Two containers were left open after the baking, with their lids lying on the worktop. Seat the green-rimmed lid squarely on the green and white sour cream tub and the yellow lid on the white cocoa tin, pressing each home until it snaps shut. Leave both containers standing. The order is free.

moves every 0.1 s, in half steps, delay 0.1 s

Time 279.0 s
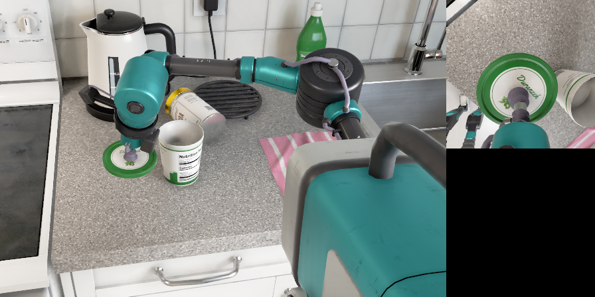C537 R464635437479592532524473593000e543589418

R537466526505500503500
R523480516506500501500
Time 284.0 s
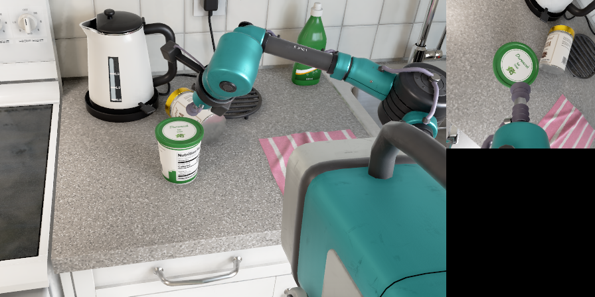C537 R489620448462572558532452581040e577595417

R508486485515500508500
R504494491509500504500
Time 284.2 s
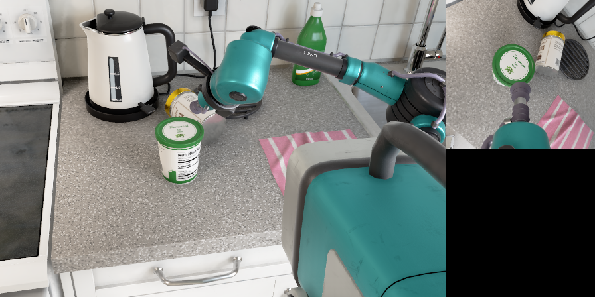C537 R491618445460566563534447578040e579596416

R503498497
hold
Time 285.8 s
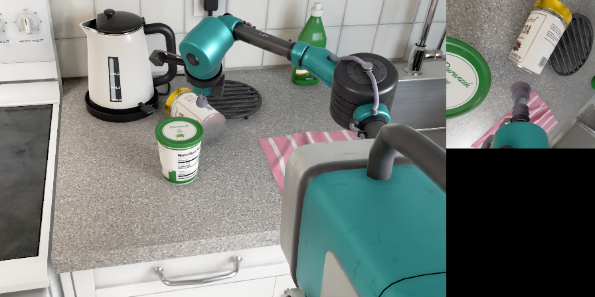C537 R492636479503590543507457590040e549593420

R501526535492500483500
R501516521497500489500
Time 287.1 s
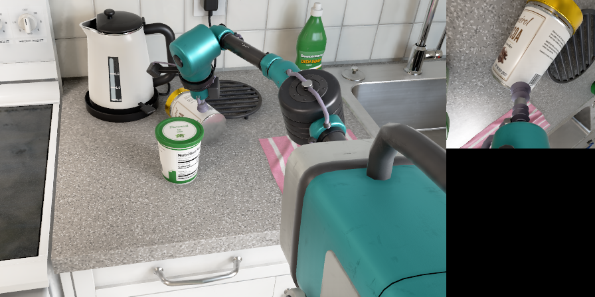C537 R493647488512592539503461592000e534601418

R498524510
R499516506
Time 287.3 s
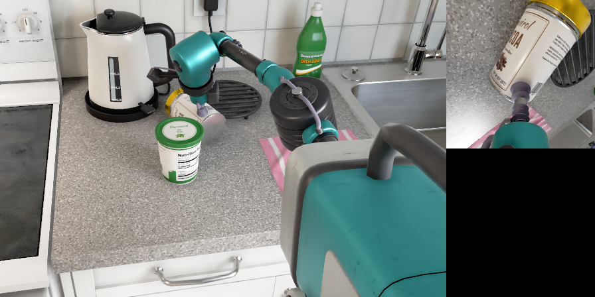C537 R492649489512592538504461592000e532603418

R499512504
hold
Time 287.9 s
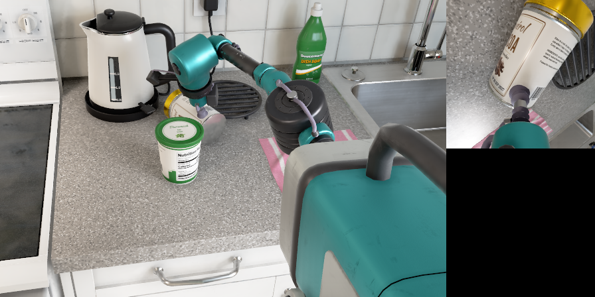C537 R493650489512592538504461592000e533603418

R527476457500502502500
R536482445500506502500
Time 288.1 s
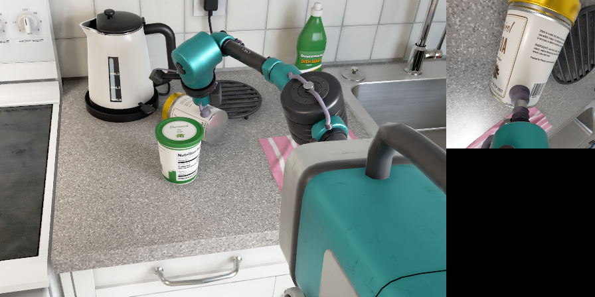C537 R496647485512592538505461592000e541598420

R541492444500508500500e583482505
R545494445500510500500e578494503
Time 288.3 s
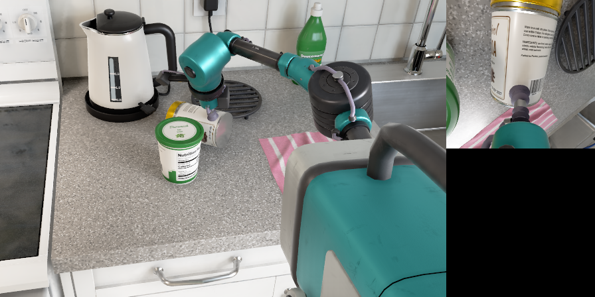C537 R500646478513591538507461592000e551596420

R546494448500512500500
R546496448500512500500
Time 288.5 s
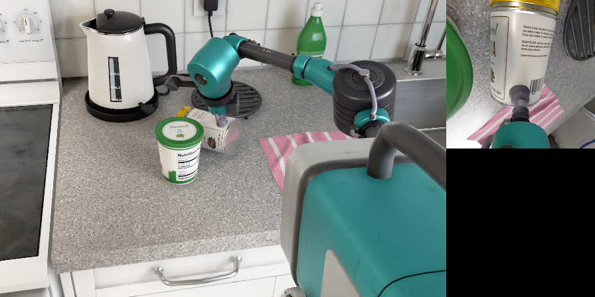C537 R505646473515591538511461591000e558596420

R546498448500512500500
R543504451500510500500
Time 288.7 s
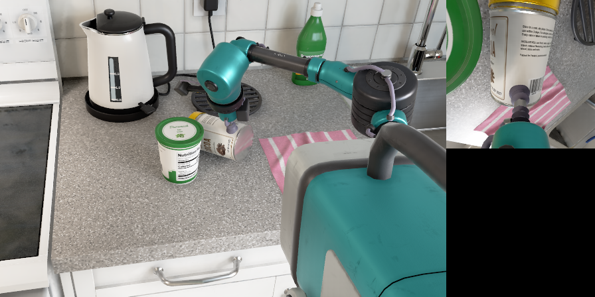C537 R510646467517591537515461591000e565596420

R535508457500508500500
R523512473
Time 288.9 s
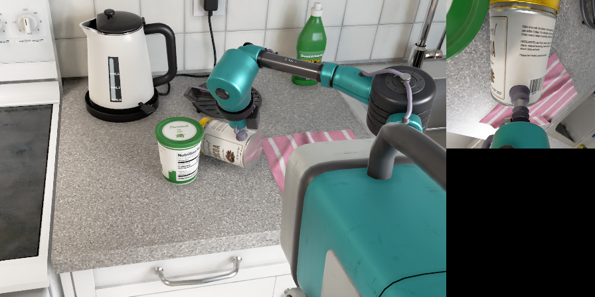C537 R514647462517591537518460590000e571597419

R511514488
R503512497
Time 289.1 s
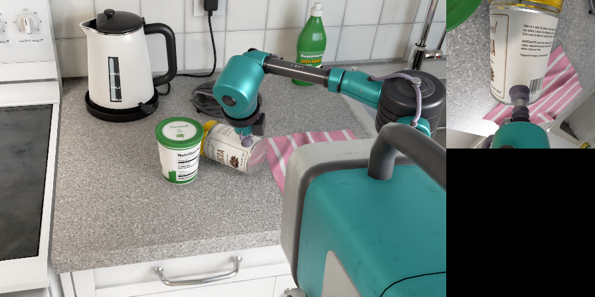C537 R516648461517591537519460590000e573598419

R500508498
hold
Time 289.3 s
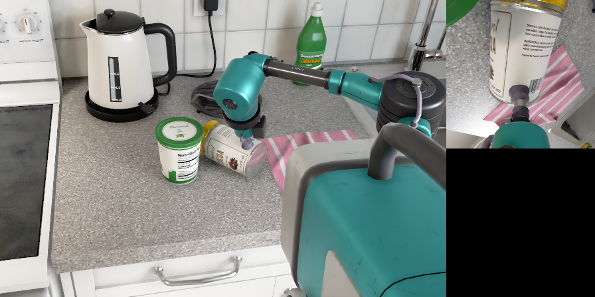C537 R516649461517591537519460590000e573598419

hold
hold
R500502502500500500530
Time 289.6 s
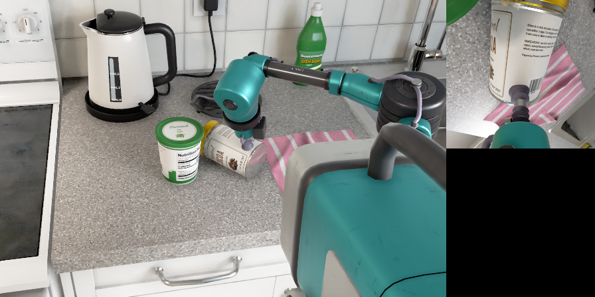C537 R516649461517591537519461590000e573598419

hold
hold
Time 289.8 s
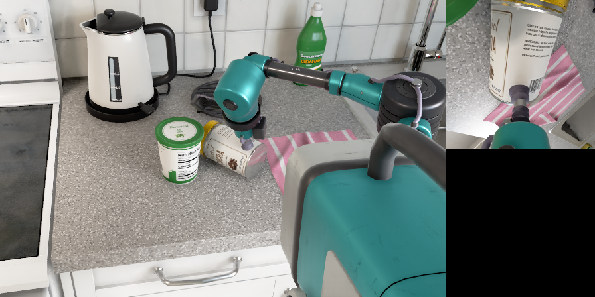C537 R516649461517591537519460590000e573598419

hold
R500500500
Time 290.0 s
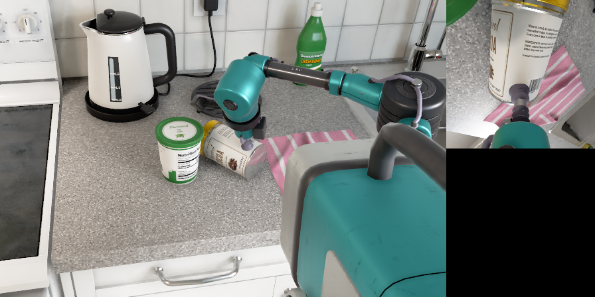C537 R516649461517591537519460590040e573598419

hold
hold
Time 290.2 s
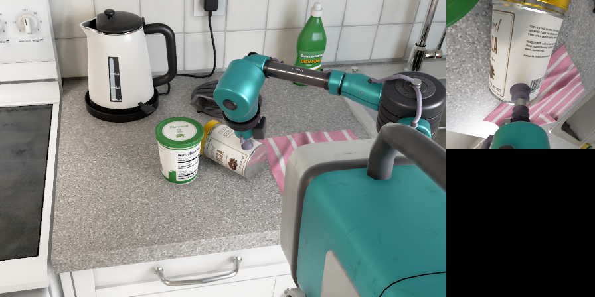C537 R516649461517591537519461590040e573598419

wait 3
R499496498498500500500
R497484495
R490474499493498502500
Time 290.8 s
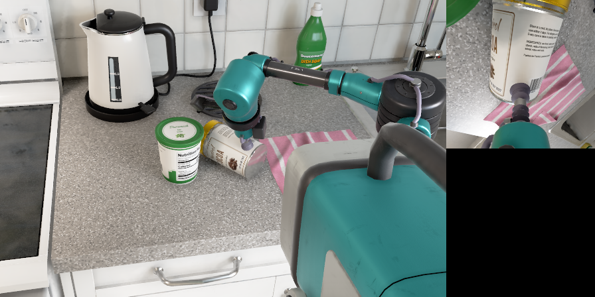C537 R516649460518592536518461590040e573598419

R483470510483498504500
R479472519476496506500
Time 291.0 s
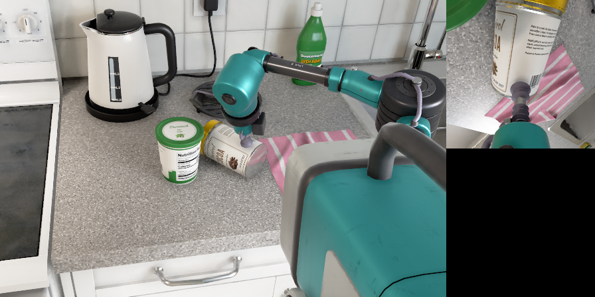C537 R515645461516593532518465592040e570596419

R476478523473496508500
R477484525473496508500
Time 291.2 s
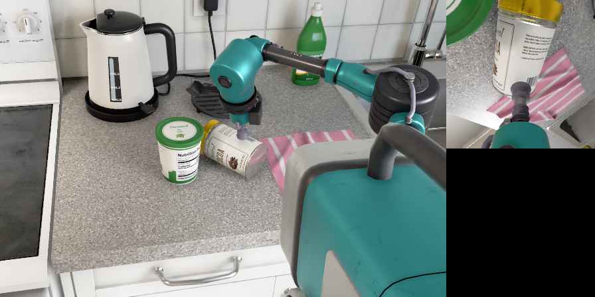C537 R512642463514596523518475595040e566595419

R479490526473494508500
R479492526475494508500
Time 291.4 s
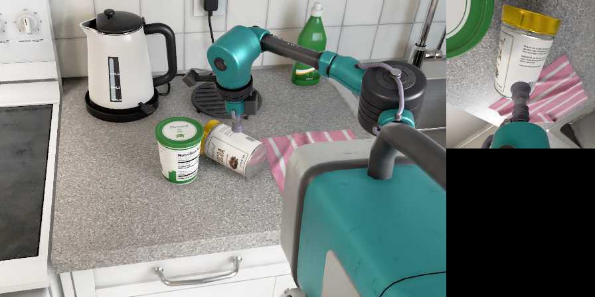C537 R510641466511599513517486598040e561595420

R482492522478496507500
R487496517483498504500
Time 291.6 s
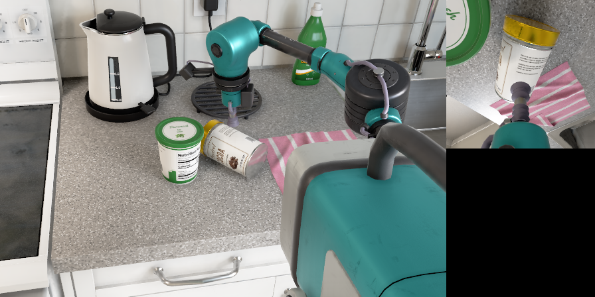C537 R507640468508600504515495599040e554595420

R493498513489498503500
R494498507495498503500
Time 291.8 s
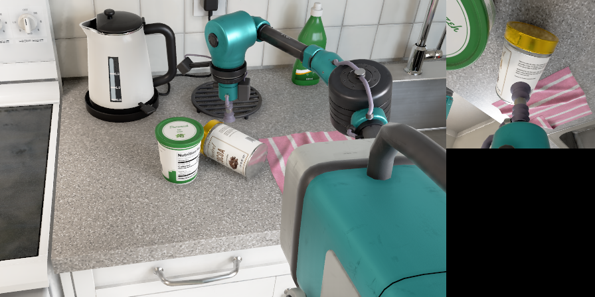C537 R506640470506600497514502599040e551596420

R498500501
hold
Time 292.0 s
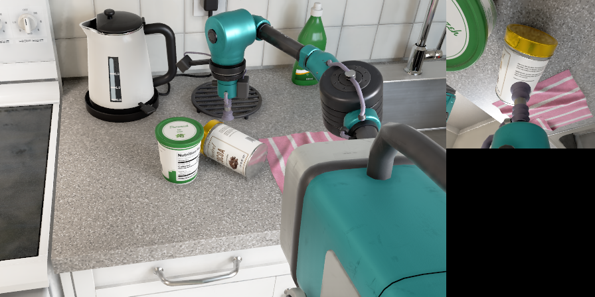C537 R506639471505600496513503599040e550596420

hold
hold
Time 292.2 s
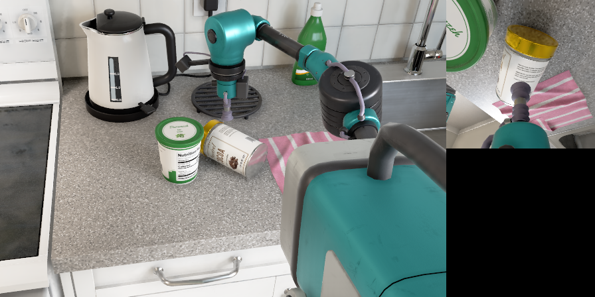C537 R505639471505600496513503599040e550596420

R499510506499502498460
R495520511495502495500
R495532513495502495500
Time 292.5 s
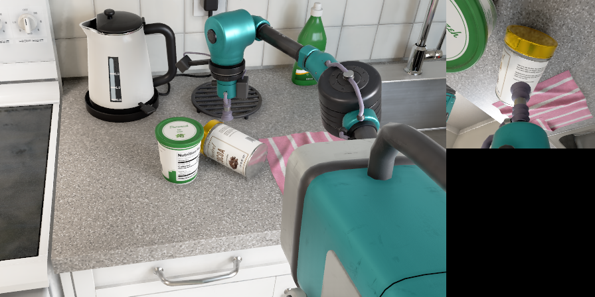C537 R505641471507600495514504599040e546598420

R496538509497502495500
R499532504
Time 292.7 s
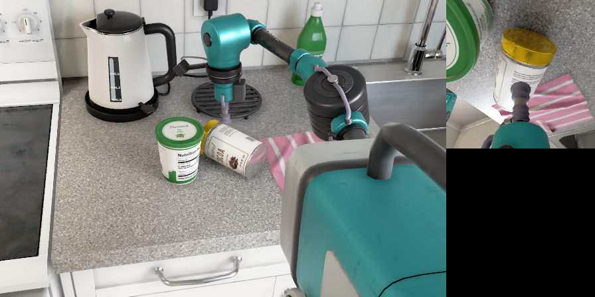C537 R505645473509599493515506599000e543600420

R502524500
R502516500
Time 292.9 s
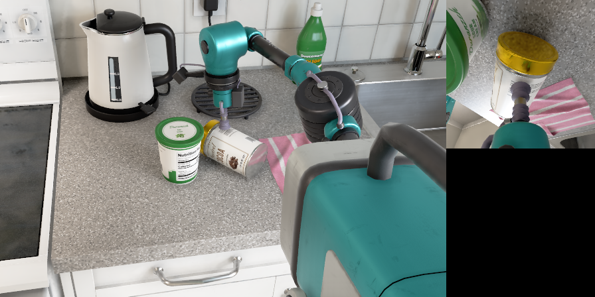C537 R505648473509599493515506599000e543601420

R502512500
R500512500
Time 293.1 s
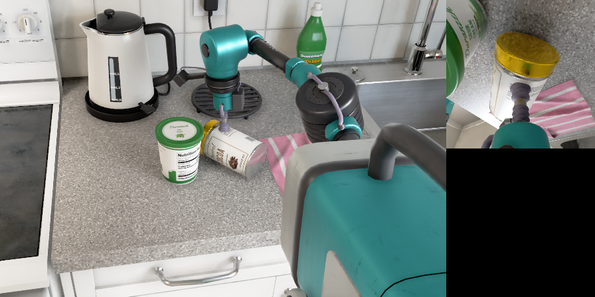C537 R505648473509599493515505599000e543601420

R502510500499502498500
R501510502
